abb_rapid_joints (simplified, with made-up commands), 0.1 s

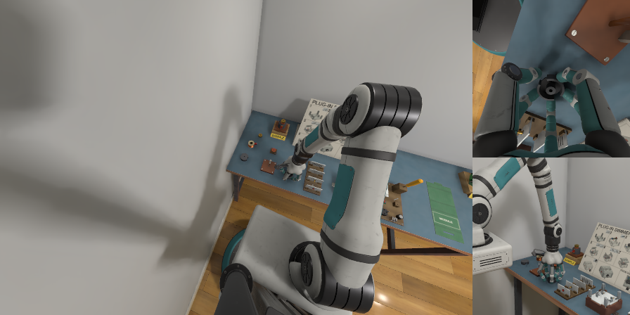R joints -16 46 117 0 17 32, 481 118 869, -1 0 -100, 96 -28 0, 48, tips 0 -39 147, 28 -10 148, 17 23 147, -17 23 147, -28 -10 148. Torso joints 810. Base. Camera 2 216 1738, 44 21 -87, 43 -90 0
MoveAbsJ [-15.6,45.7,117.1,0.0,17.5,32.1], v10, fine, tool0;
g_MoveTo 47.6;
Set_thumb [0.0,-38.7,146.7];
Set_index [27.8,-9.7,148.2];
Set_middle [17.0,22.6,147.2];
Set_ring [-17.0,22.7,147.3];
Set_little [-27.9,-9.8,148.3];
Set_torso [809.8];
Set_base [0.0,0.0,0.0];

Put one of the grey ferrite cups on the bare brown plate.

MoveAbsJ [-15.6,44.4,117.6,-0.1,18.2,32.2], v60, fine, tool0;
g_MoveTo 32.9;
Set_thumb [0.0,-38.9,146.8];
Set_index [17.0,-5.2,144.0];
Set_middle [12.4,17.3,144.4];
Set_ring [-13.4,17.1,145.3];
Set_little [-16.9,-4.4,144.2];
Set_base [-0.1,0.0,0.0];
